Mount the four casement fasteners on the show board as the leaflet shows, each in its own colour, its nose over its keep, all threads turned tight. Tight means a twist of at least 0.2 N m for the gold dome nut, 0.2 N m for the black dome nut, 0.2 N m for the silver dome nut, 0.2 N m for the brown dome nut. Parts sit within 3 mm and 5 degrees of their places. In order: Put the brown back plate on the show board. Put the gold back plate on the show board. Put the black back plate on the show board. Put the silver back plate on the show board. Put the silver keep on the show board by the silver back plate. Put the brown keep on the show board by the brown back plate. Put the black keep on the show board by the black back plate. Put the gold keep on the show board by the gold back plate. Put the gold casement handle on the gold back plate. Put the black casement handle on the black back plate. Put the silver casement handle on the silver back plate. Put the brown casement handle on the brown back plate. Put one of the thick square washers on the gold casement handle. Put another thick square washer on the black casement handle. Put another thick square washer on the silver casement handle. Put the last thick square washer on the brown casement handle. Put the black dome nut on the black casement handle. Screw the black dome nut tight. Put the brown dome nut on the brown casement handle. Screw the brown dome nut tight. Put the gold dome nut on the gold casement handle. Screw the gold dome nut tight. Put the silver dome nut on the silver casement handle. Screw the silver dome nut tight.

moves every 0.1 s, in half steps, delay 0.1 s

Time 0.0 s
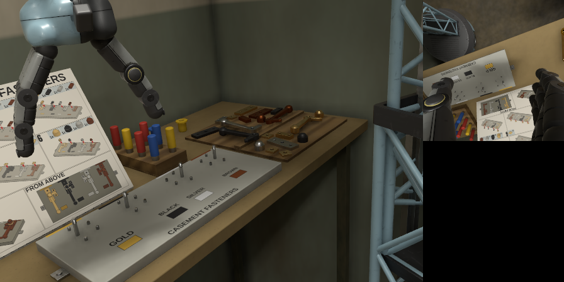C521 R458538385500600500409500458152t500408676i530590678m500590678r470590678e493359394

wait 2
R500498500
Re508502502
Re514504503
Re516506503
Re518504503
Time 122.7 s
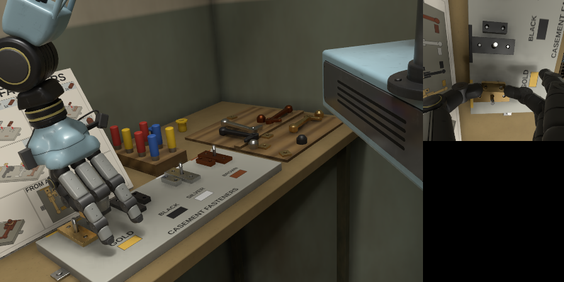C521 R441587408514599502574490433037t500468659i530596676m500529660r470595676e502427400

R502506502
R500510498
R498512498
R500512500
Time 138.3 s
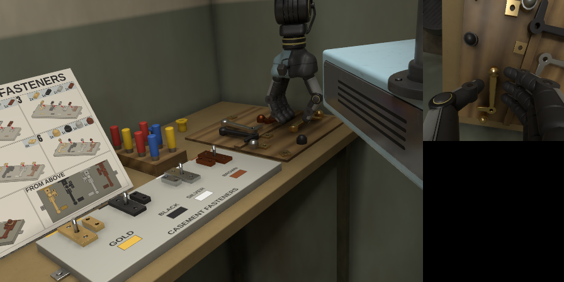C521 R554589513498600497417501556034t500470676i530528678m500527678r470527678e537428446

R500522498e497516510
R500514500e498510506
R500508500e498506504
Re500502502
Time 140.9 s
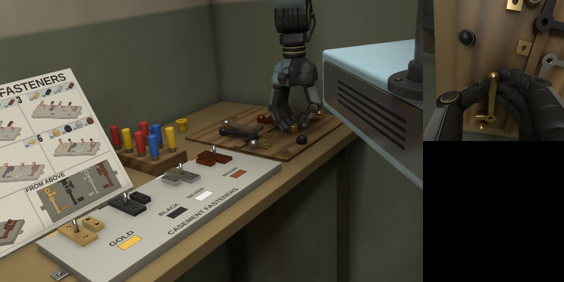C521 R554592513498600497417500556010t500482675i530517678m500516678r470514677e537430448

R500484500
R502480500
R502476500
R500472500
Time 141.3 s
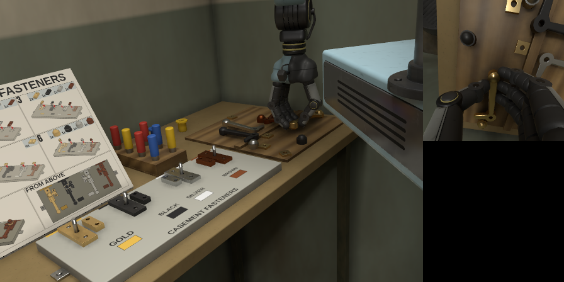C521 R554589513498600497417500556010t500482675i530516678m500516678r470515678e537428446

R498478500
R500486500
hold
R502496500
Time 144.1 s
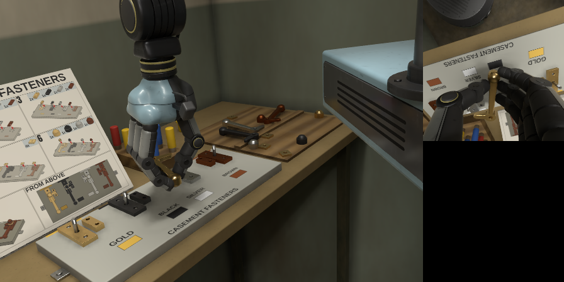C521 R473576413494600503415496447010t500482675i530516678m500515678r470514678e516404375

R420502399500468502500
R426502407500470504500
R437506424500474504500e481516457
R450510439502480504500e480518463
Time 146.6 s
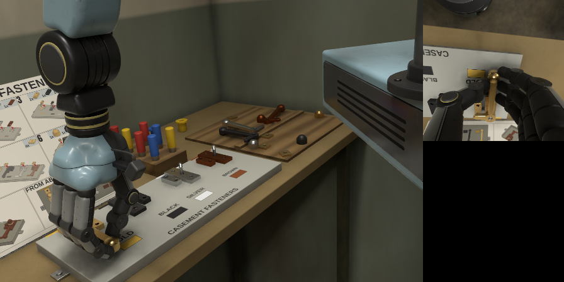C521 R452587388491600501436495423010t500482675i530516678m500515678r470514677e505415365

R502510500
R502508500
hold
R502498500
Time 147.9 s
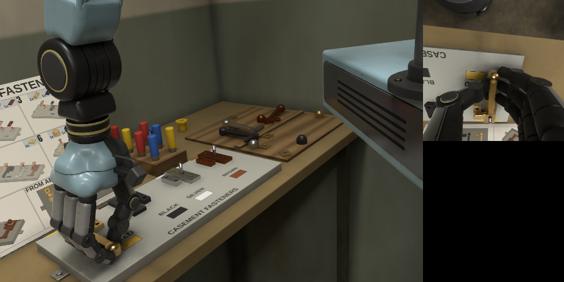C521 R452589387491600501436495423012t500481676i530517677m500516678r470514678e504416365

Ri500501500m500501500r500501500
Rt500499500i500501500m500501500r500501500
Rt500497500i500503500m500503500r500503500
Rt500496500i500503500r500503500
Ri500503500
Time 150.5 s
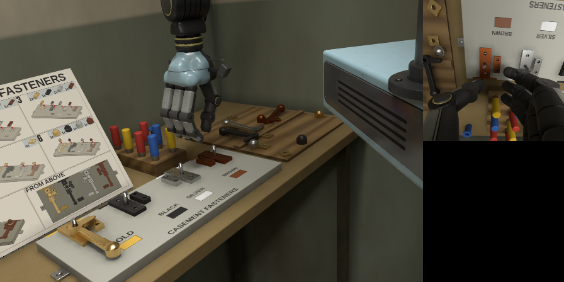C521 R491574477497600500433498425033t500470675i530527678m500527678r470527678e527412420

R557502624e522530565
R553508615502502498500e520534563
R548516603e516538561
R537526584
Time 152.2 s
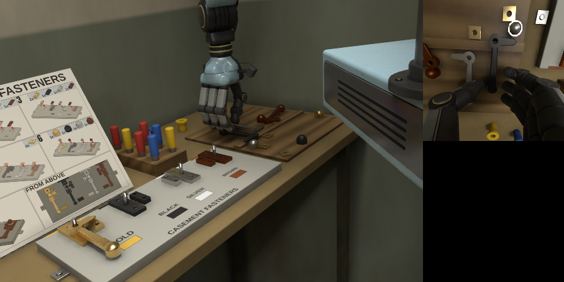C521 R508588513500600500432500426033t500470675i530527678m500527678r470527678e532430444

R500522500
R500516500
hold
hold
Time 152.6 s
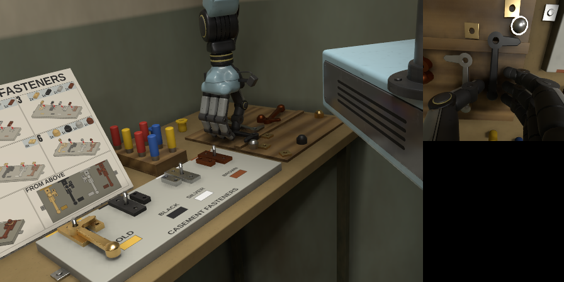C521 R508592513500600500433500426033t500470675i530527678m500527678r470527678e531432445

Rt500501500i500499500m500498500r500498500
R500500500t500504500i500496500m500494500r500495500
hold
Rt500504500i500496500m500494500r500495500
Rt500504500i500496500m500494499r500495500
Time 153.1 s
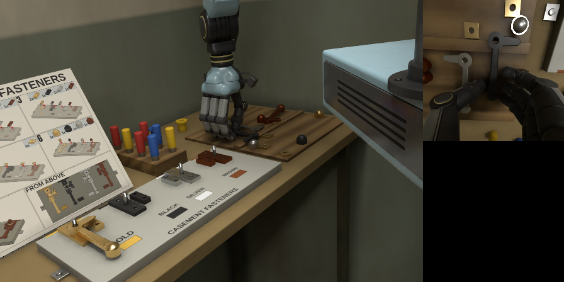C521 R508592513500600500433500426025t500473675i530524678m500522678r470523678e531432445

Rt500504500i500496500m500494500r500495500
Rt500504500i500496500m500495500r500495500
Rt500504500i500496500m500495500r500495500
Rt500504501i500496501m500495500r500495500
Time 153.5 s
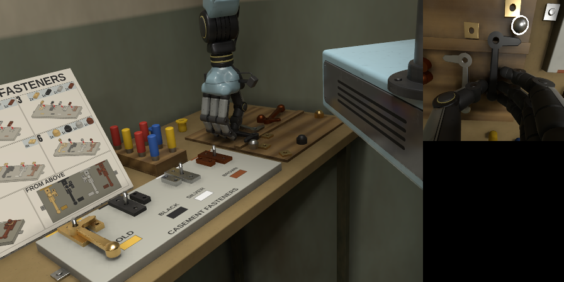C521 R508592513500600500433500426015t500478675i530519678m500516678r470517678e531432445

Rt500499501i500496501m500499500r500500499
Rt500499500i500495500r500501500
Ri500494499m500500499
Rt500502499i500499499m500498499
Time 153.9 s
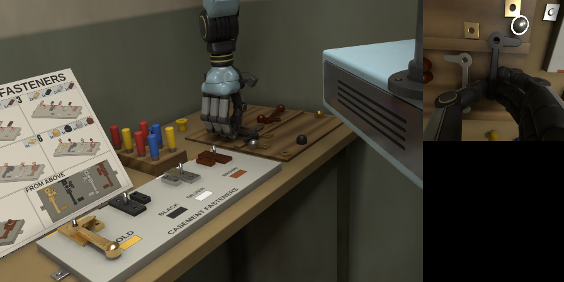C521 R508592513500600500433500426014t500477676i530515679m500515679r470517678e531432445

Rt500511496i500496498m500494498r500495498
Rt500519493i500492497m500490497r500490497
Rt500525489i500488495m500487495r500487495
Rt500523490m500487495
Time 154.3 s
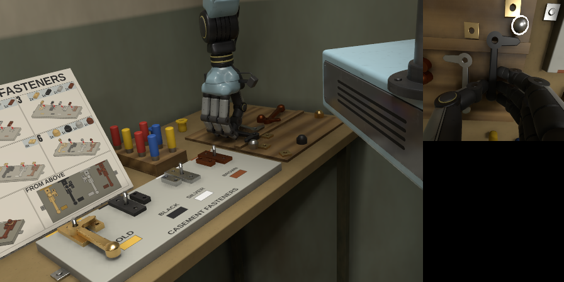C521 R508592513500600500432500426011t500480675i530513678m500514678r470516678e531432445

R500498500m500486494
R500496500
R500492500
R500490500e495494490
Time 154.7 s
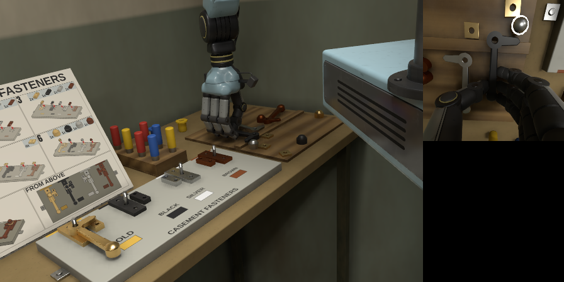C521 R508592513500600500433500426010t500480675i530513678m500514678r470516678e531432445

R500484500
R500480498
R502474498
R502474498
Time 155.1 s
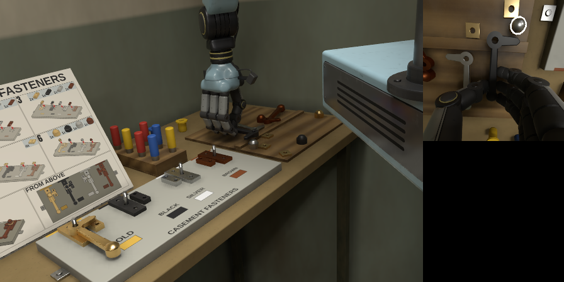C521 R507589513500600500433500426010t500480675i530513678m500514678r470516678e531430443

R500478500
R500486500
hold
hold
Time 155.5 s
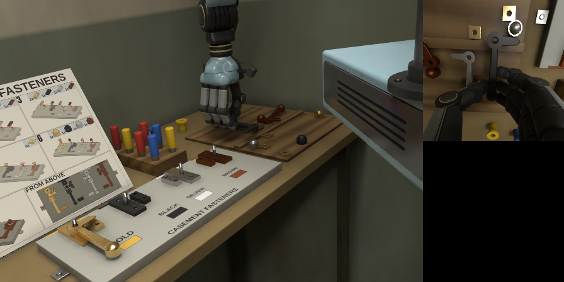C521 R508585513500600500433500426010t500480675i530513678m500514678r470516678e532428442

hold
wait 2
Re513498509
Re529494520
Re539494524
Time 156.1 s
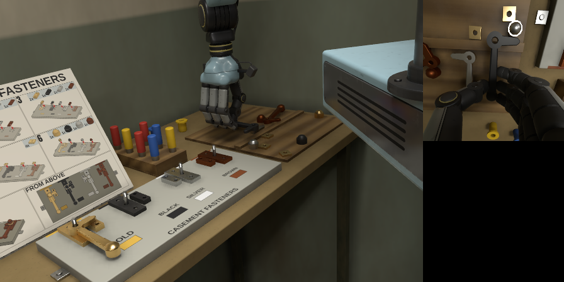C521 R507586513500600500432500426010t500480675i530513678m500514678r470516678e535428444

Re541494525
Re543496525
Re542496527
Re542498527
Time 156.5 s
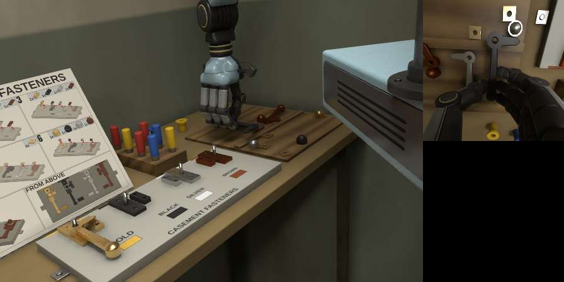C521 R508586513500600500433500426010t500480675i530513678m500514678r470516678e543427449

Re543500525
R500498500e543502525
Re543504525
Re543504525
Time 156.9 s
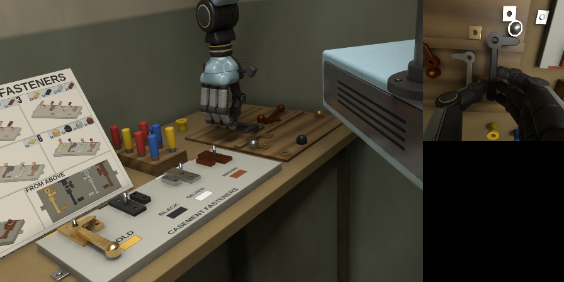C521 R508586513500600500433500426010t500480675i530513678m500514678r470516678e551427454

Re543506525
Re543508525
Re545510525
Re545512525
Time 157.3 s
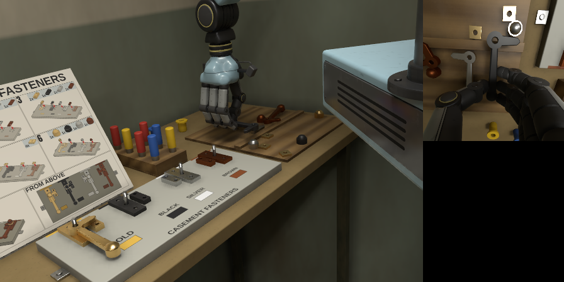C521 R508586513500600500433500426010t500480675i530513678m500514678r470516678e560428459

R500488496500510500500e531500512
R497472490500522500500
R488458469500540502500
R479458445498556502500
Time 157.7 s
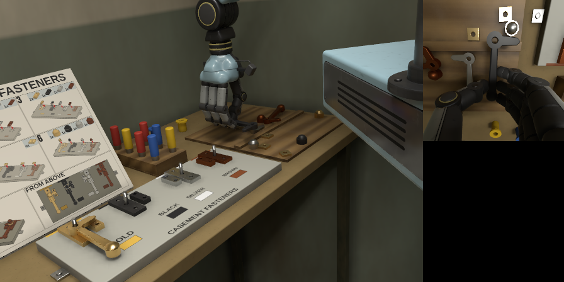C521 R507582512500600500425500433010t500480675i530513678m500514678r470516678e563425458

R471466422498570500500
R466476408498580500500t500521491i500489496m500485494r500487495
R462486397500584500500
R464492396500584500500
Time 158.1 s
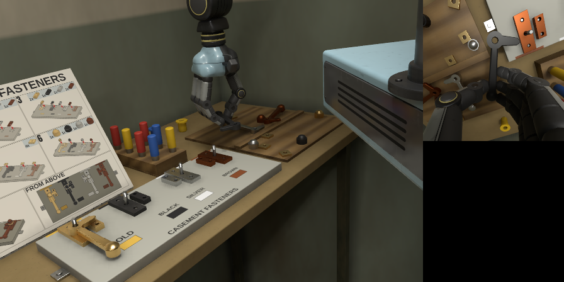C521 R501577496499600500402499478010t500480675i530513678m500514678r470516678e552415444

R464496398500584500500
R462498399500582500500
R464500402498580500500
R466498404500578500500
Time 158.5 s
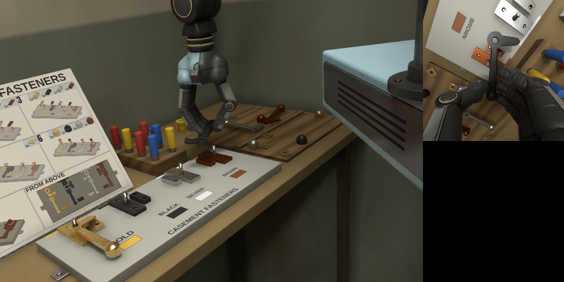C521 R494576475499600502407499536010t500480675i530513678m500514678r470516678e538410427

R468498406500576500500
R466496408500574500500
R467498410500574500500
R469498412500572500500
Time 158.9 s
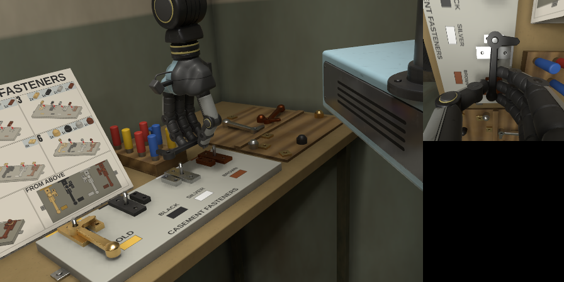C521 R487576456500600502439498579010t500480675i530513678m500514678r470516678e527407410

R467498412500572500500
R467498412500570500500
R469498414502570500500e456502403
R469500414502570500500e460504401
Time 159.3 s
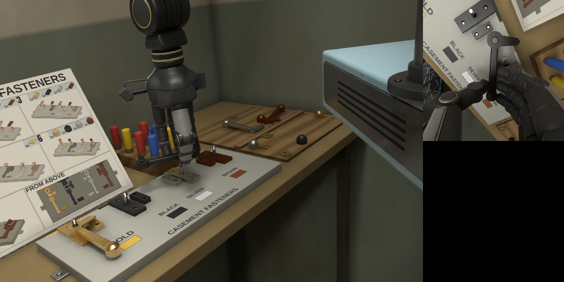C521 R480576438502600502485498599010t500480675i530513678m500514678r470515678e518407392

R467500412500572500500e464506404
R469502412500572500500
R469506416500570500500
R473512422502564500500
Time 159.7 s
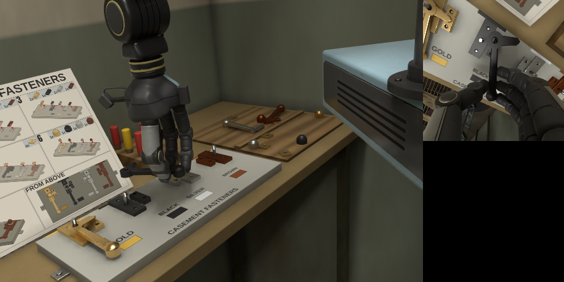C521 R474577420503600502536497593010t500480675i530513678m500514678r470515678e511409372

R479518443502552500500
R486520463500538500500
R493514482500522502500
R498506494
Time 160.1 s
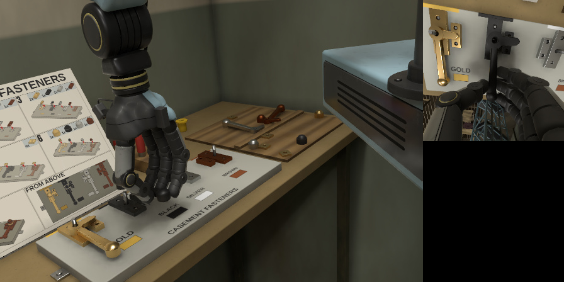C521 R470581409504600501565496576010t500480675i530513678m500514678r470515678e506413363

R502500498500502500500
Rm500484493
hold
hold
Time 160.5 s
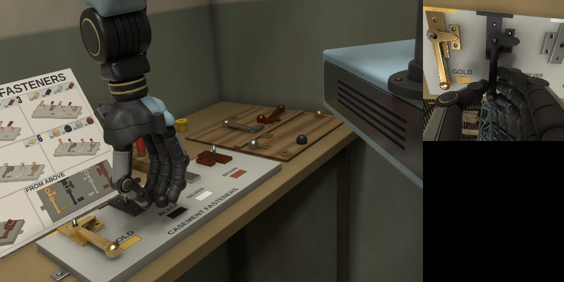C521 R470581409504600501566496575010t500480675i530513678m500514678r470515678e506413363

hold
R500500500502500502500
R500504500504500504500
R502506500
R502508500
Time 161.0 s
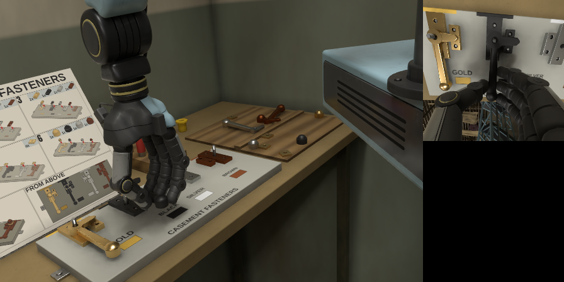C521 R470582409503600502566496575010t500480675i530513678m500514678r470515678e506413363

R500510500
R500510500
R500510500
R502510500
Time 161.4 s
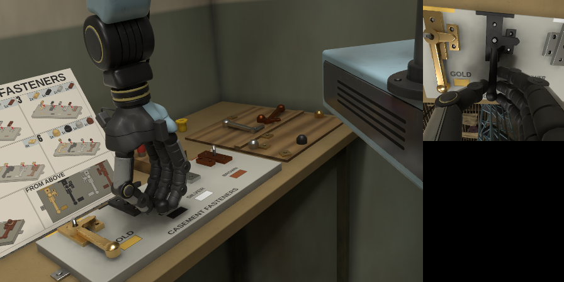C521 R470584409503600503566496575010t500480675i530513678m500514678r470515678e505414364

R502510500
R502510500
R500510500
R500510500
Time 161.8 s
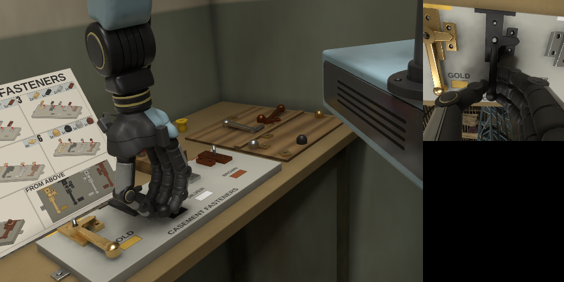C521 R470587409503600503566496575010t500480675i530513678m500513678r470516678e503416365

R500510500
R500510500
hold
hold
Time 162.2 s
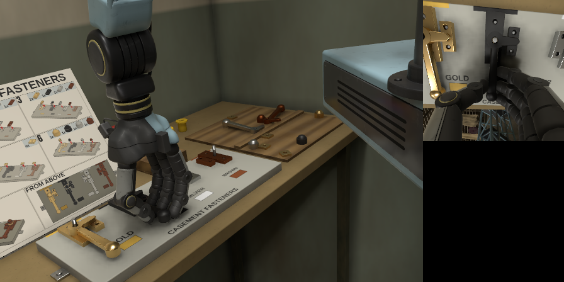C521 R470589409503600503566496575010t500480675i530513678m500514678r470516678e502417366

R502498500
hold
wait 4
R500500500t500512496i500493498m500490496r500492497
Rt500502499i500499499m500498499r500499499
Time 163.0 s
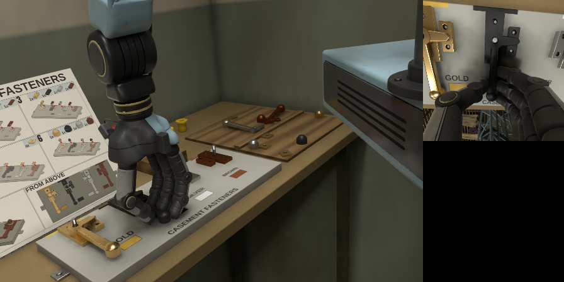C521 R470589409503600503566496575010t500480675i530513678m500514678r470516678e502417366

Rt500499500i500501500m500501500r500501500
hold
Rt500499500i500501500m500501500r500501500
Rt500499500
Rt500496500i500503500m500503500r500503500
Rt500496500
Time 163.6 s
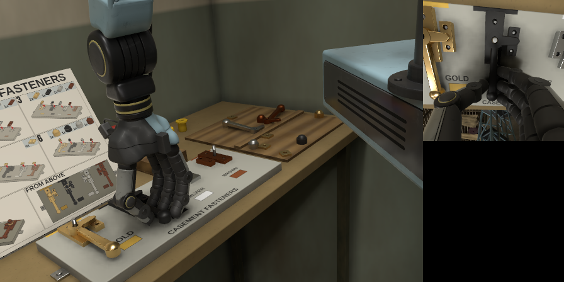C521 R470589409502600503566496575015t500478675i530516678m500517679r470519678e503417366

Rt500496500
Rt500497500
R502492500t500496500i500503500m500502500r500502500
R502470500t500492500i500509499m500508499r500506499
R505446510i500509500m500509500r500506500
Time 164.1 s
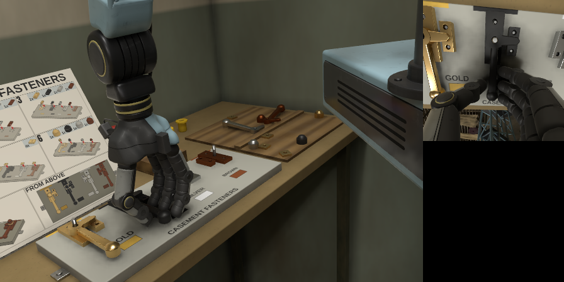C521 R470588409503600503566496575023t500473675i530519678m500520679r470522678e504416366

R512432537t500497501i500507500r500505500
R524438570500502500500t500501500m500503500
R536458604t500502500
R543478623500502502500
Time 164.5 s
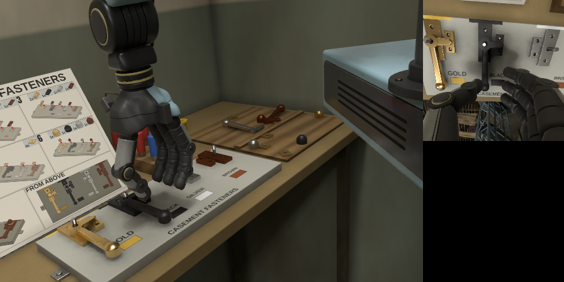C521 R473576418502600503567497574035t500469676i530527678m500527678r470527678e511408370

R546492633500502502500
R546496633500502502500
R546500633
R546500633500502502500
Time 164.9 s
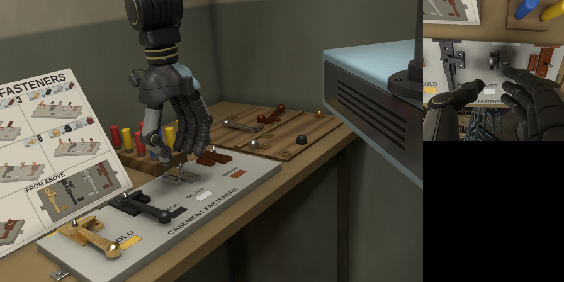C521 R482574445501600502568498573034t500470676i530528678m500527678r470527678e514409390

R546500633e511520583
R546498633
R546500631502502502500
R546500631
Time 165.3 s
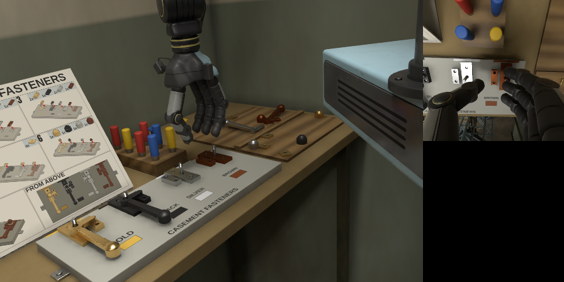C521 R491574472500600502568499573034t500470676i530528678m500527678r470527678e517414407

R546498633
R546500633502502502500
R544500633
R546504629500502502500
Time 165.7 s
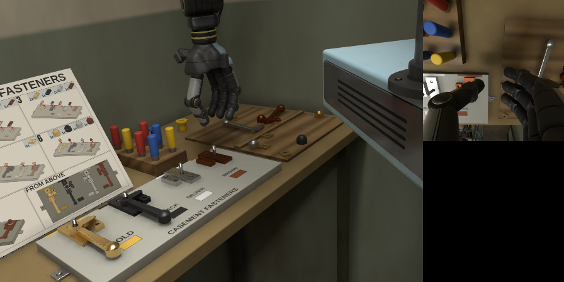C521 R500574499499600502570499572034t500470676i530528678m500527678r470527678e522421424

R543508621502502502500
R538518606502502502500e516550567
R529528586
R520536561
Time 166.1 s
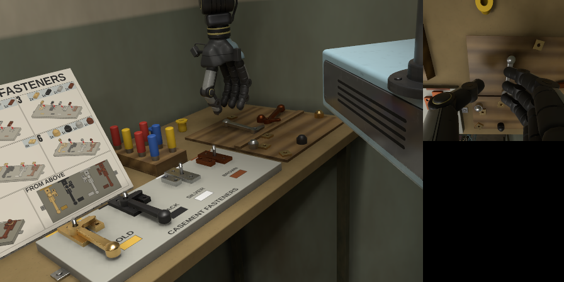C521 R508577523498600502570500571034t500470676i530528678m500527678r470527678e525431439

R512538535502502502500
R507532516
R502518504
R500506500
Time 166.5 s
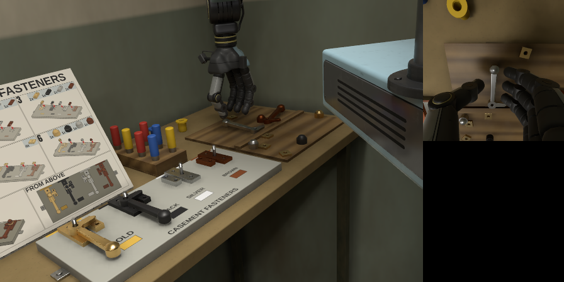C521 R511584530497600502571500570034t500470676i530528678m500527678r470527678e526437444

hold
hold
R500500500
hold
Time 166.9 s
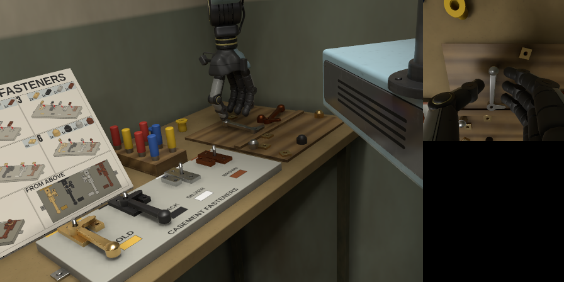C521 R511584530497600503571500570034t500470676i530528678m500527678r470527678e526436444

hold
R502514498
R502530498
R502538498
R500532500
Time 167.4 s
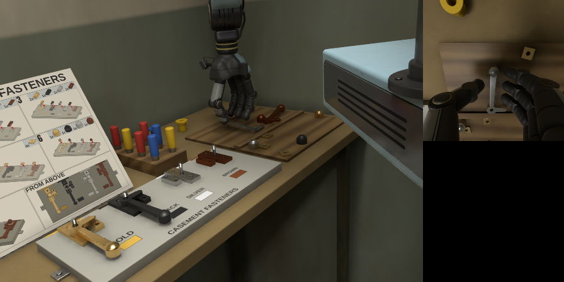C521 R511589530497600502571500571034t500470676i530528678m500527678r470527678e526439446

R502522500
R502514500
R502508500
hold
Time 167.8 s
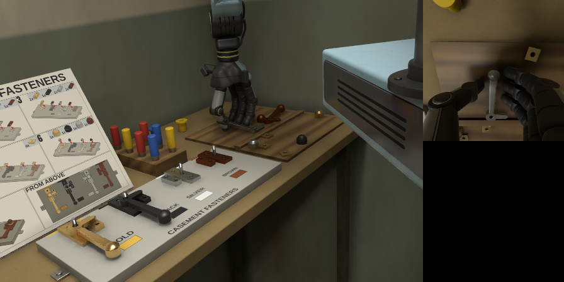C521 R511592530497600503571500571034t500470676i530528678m500527678r470527678e525441447

Rt500501500i500498500m500498500r500499500
R500502500t500504500i500495500m500495500r500496500
Ri500495500m500495500
Rt500504500i500495500m500495500
Rt500504500i500495500m500495500r500496500
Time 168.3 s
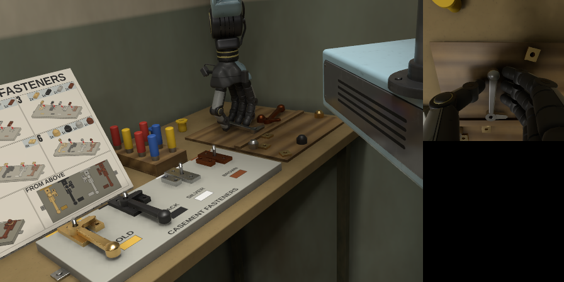C521 R511592530498600503571500571027t500473676i530523678m500523678r470525678e525442447

Rt500504500i500495500m500495500
Rt500504501i500495500m500495500r500496501
Rt500504501i500495500m500495500r500496501
Rt500505500i500494500m500495500r500496500
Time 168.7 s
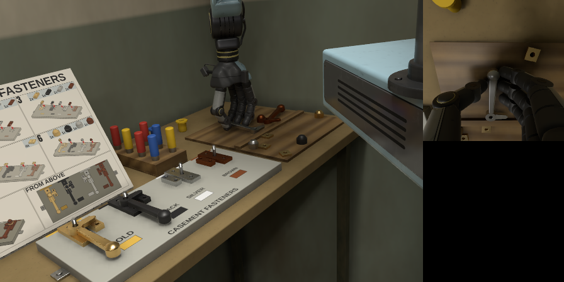C521 R511592530498600503571500571017t500477676i530518678m500517678r470522678e525441447

Rt500501500i500499500m500495500r500494500
Ri500500499m500499500r500494500
Rr500495500
Rr500495500
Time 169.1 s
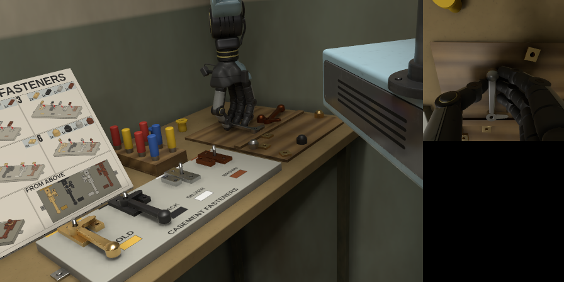C521 R511592530498600503571500571014t500478676i530517678m500515679r470517678e525441447

Rr500495500
Rr500498500
Rt500510496i500495498m500494497r500496498
Rt500519492i500491497m500490496r500492496
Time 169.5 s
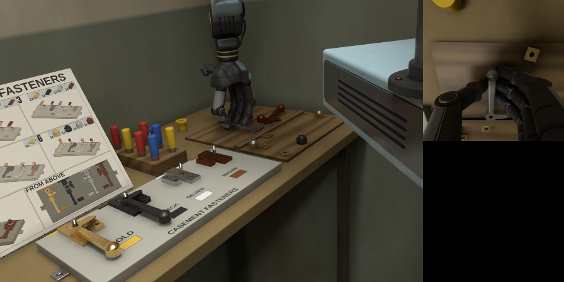C521 R511592530498600503571500571014t500478676i530517678m500515679r470514678e525441447

Rt500525489i500487495m500487495r500488495
Rm500487495
R500500500
R500498500t500522490
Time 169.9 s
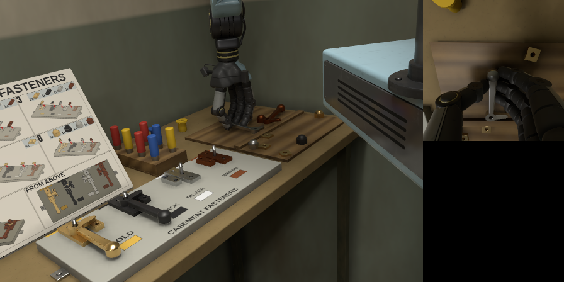C521 R511592530498600503571500571010t500481675i530516678m500514678r470514677e525442447

R500494500
R500490498
R500484500
R500478500
R502476500
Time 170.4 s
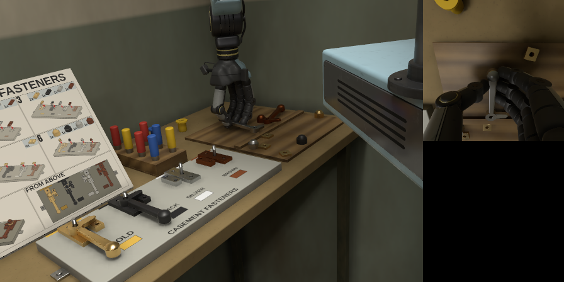C521 R511590530497600503571500571010t500481675i530516678m500514678r470514678e526440446

R502474500
R500478500
R500484500
hold
